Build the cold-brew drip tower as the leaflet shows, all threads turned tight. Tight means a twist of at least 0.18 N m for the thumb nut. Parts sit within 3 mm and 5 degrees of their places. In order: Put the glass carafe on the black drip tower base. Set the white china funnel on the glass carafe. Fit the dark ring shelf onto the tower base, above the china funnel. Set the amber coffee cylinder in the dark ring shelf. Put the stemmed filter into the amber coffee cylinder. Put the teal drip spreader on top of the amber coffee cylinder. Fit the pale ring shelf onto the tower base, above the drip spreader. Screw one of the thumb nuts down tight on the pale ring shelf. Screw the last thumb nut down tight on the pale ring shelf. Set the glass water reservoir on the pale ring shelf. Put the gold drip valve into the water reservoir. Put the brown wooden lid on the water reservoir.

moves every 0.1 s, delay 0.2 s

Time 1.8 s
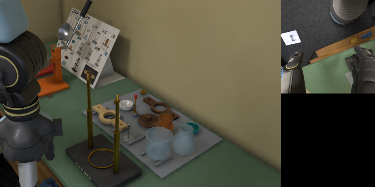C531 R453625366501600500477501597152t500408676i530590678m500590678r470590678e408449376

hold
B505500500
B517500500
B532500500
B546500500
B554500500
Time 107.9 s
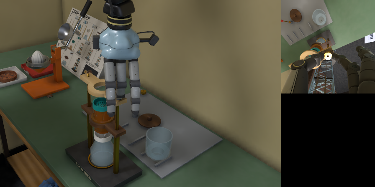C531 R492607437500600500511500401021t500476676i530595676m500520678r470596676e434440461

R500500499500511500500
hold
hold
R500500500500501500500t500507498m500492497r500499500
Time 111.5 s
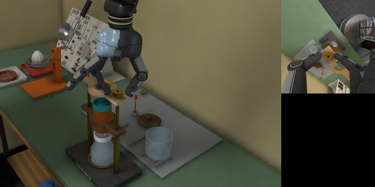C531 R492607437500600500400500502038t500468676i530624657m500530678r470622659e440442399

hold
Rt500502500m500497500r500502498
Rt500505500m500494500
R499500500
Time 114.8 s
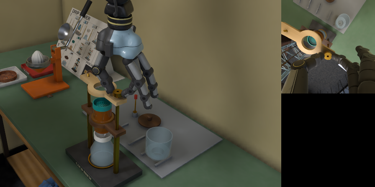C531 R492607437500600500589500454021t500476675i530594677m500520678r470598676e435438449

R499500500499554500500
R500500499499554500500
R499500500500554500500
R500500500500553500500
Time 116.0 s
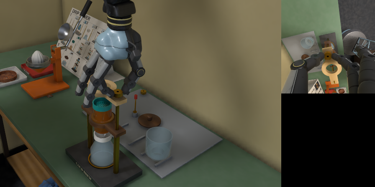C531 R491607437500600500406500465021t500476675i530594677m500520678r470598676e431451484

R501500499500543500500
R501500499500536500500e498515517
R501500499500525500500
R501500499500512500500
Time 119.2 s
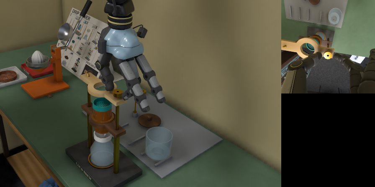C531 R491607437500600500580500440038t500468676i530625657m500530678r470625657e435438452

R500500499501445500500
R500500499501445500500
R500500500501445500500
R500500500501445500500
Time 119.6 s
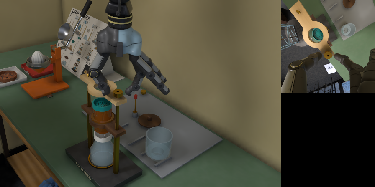C531 R492607437500600500598500518038t500468676i530625657m500530678r470625657e436436441

R500500499500445500500e503500478
R500500500500445500500
R499500501501445500500
R500499500501445500500
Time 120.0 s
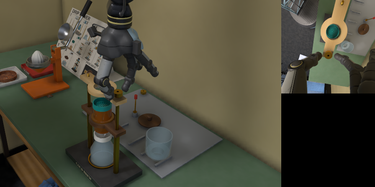C531 R492607437500600500555500584038t500468676i530625657m500530678r470625657e437436430

R500499498500445500500
R500500500500445500500
R500501501501445500500
R500500500501444500500e504506473
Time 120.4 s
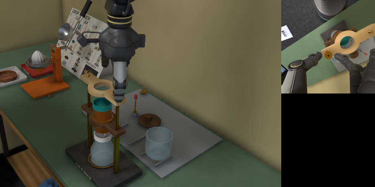C531 R492607437500600500477500597038t500468676i530625657m500530678r470625657e438436419

R500500499500444500500
R500500500500445500500
R500501501500445500500
R500501499501450500500
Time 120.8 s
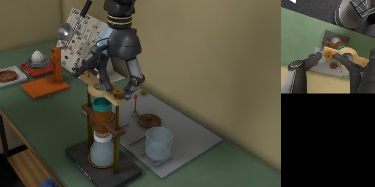C531 R491607437500600500413500550038t500468676i530625657m500530678r470625657e439439408

R500501499501461500500
R500501500500474500500
R500500501500488500500
hold
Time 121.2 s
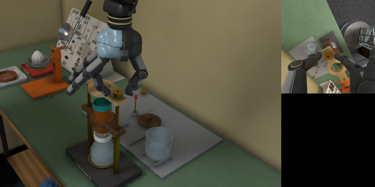C531 R492607437500600500402500481038t500468676i530625657m500530678r470625657e441442397

hold
hold
Rt500504500m500496500
Rt500506500m500494500
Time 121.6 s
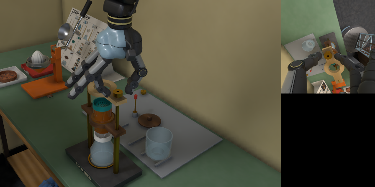C531 R492607437500600500404500471038t500468676i530625657m500530678r470625657e441443395

R500500501
Rt500506500m500494500
Rt500502499m500498499
Rt500505499i500498502m500493498r500498502
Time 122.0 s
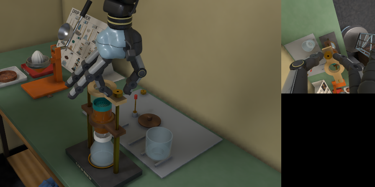C531 R492607438500600500404500471028t500473676i530625657m500525678r470625657e441443395

Rt500507497i500493506m500489496r500494506
Rt500509497m500486495r500493506
R500500500500510500500i500492506m500487496r500492506
R500500500500530500500i500492506r500492506
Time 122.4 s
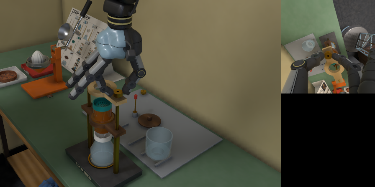C531 R492607438500600500404500471022t500477675i530621660m500522678r470621660e441443395

R500500500500547500500i500492506r500492506
R500500500499553500500i500492505r500492505
R500500500499554501500i500492505r500492505
R500500500500555500500i500492505r500492505
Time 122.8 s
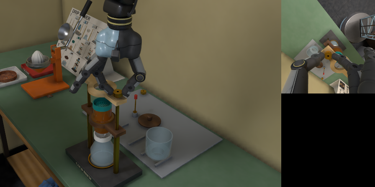C531 R492607438500600500402500518021t500477675i530612667m500521677r470612667e440441401

R500500500500556500500i500492505r500492505
R500500500499557500500i500492505r500492505
R500500500499557501500
R500500500499556500500
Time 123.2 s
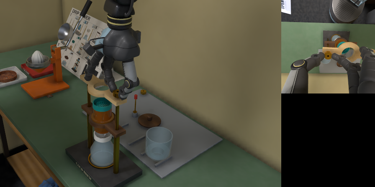C531 R492607437500600501445500584021t500477675i530603673m500521678r470603673e439438412

R500500500500556500500e496497530
R500500500500556500500
R500500500499556500500
R500500500499556500500
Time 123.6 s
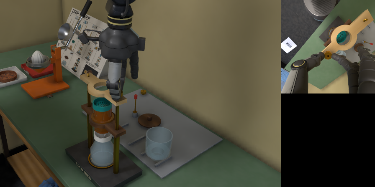C531 R492607437500600501525499597020t500477675i530598675m500521678r470598675e438436424

R500500500499557500500
R500500500500557500500
R500500500500556500500
R499500500500556500500
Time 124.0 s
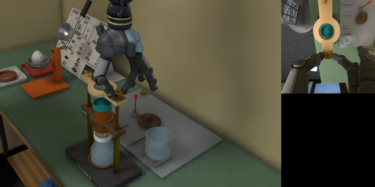C531 R492607437500600500588500547020t500477675i530598675m500521678r470598675e437436436

R500500500499556500500
R500501500499556501500
R500501500499556500500
R500500500500556500500
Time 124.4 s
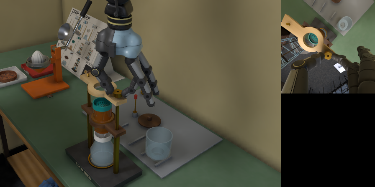C531 R492607437500600500595500467020t500477675i530598675m500521678r470598675e436437446

R500500500500556500500
R500501500499555500500
R500501500499554500500
R500500500499553500500e496511532
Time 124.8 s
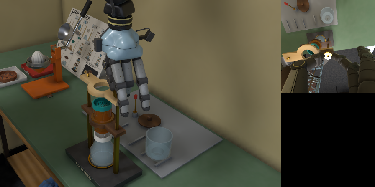C531 R492607437500600501540501409020t500477675i530598675m500520678r470598675e434440457

R500500500500552500500
R500501500499551500500
R500501500499551500500
R500500500499550500500
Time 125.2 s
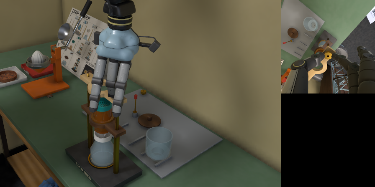C531 R492607437500600500465500406020t500477675i530598675m500521678r470598675e433444470

R500501500500550500500e496516528
R500501499500549500500
R500501499500548500500
R501501499499546500500
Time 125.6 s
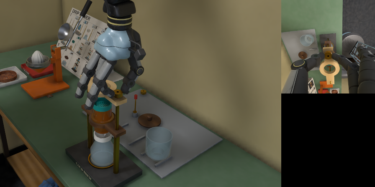C531 R491607437500600500411500454020t500477675i530598675m500521678r470598675e431449482

R501500500499539501500
R500500500500530501500
R500501499500517500500
hold
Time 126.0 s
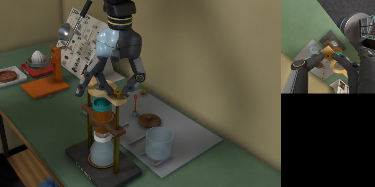C531 R491607438500600500401500513020t500477675i530598675m500521678r470598675e430456491

hold
R500500500500501500500t500505499m500491497r500501499
R500500499500503500500t500502500m500497499r500500499
R500500499500501500500t500499500m500501500r500500501
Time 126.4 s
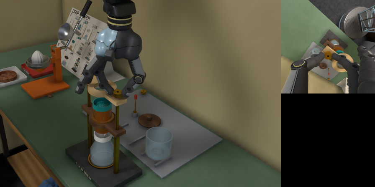C531 R491607438500600500403500524020t500477675i530598675m500521678r470598675e430457492

R500500500500495500500r500500501
R500499500500478500500t500499500r500499501e501495493
R500499500500462500500t500499500m500501500
R500499500500454500500t500497500m500503500r500499500
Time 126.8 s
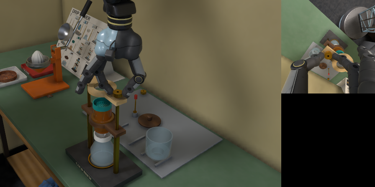C531 R492607438500600500402500520024t500476675i530598675m500523678r470600675e430457492

R500499500501452500500t500493500i500509495m500507500r500510494
R500499499501452500500t500492500i500515491r500519489
R500500500500451500500t500495500i500519487m500504500r500527482
R500500501500451500500i500517488r500524483
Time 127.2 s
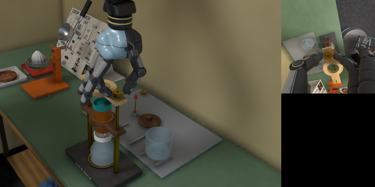C531 R492607438500600500411500455032t500472676i530602673m500527678r470594678e431451484

R500500501500451500500i500511491r500514490e503488477
R500499499501450500500i500508494
R499499499501448500500r500505496
R500499499501447500500i500503497r500506495
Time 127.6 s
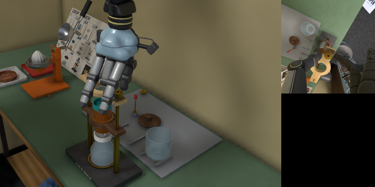C531 R492607438500600499462499407038t500468676i530621660m500530678r470617664e432445474

R500500500500447500500r500505495
R500500500500446500500r500504496
R499500501501445500500r500503497
R500499500501444500500r500505496e503493473
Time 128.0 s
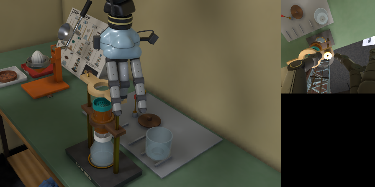C531 R492607437500600499538499408038t500468676i530624657m500530678r470622660e434441462

R500499499501444500500
R500500500501444500500
R500500500501445500500r500501499
R500500499500445500500
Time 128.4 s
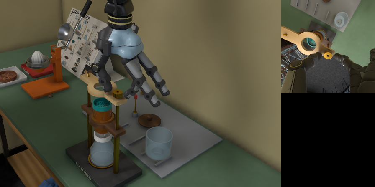C531 R492607438500600500594500465038t500468676i530624657m500530678r470624657e435438451

R500499499500444500500
R499499500501444500500
R500500500501445500500
R500500499501445500500
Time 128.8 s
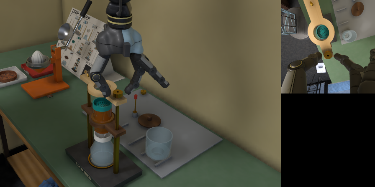C531 R492607438500600500589500545038t500468676i530624657m500530678r470625657e436436439

R500500500500444500500
R500500500500444500500
R500500500500445500500
R500500500501445500500e503503475
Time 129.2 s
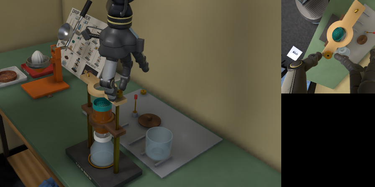C531 R492607438500600500528500596038t500468676i530624657m500530678r470625657e437436428

R500500500501445500500
R500500500501444500500
R500500500500444500500
R500500499500445500500
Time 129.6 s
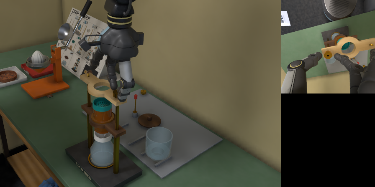C531 R492607438500600500450500587038t500468676i530624657m500530678r470625657e438437417

R500500500500445500500
R500500500501445500500
R500501500501452500500
R500501499500464500500
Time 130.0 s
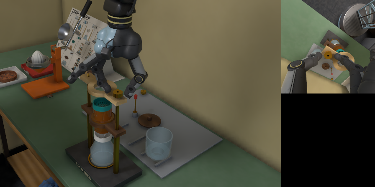C531 R491607438500600500403500523038t500468676i530624657m500530678r470625657e440439405

R500501501500479500500
R500501502500492500500
R500500500
hold
